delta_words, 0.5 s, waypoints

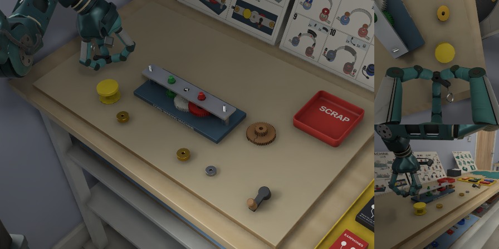R -255 805 975, 0 100 0, -99 0 14, 17, tips 0 -17 136, 15 9 136, -14 8 136. Base. Camera 894, -7 72 69, 100 9 0

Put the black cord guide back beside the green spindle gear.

R right 91 up 3 near 14 cw 17 close 15t500502499i495497497m504497497 B500500500
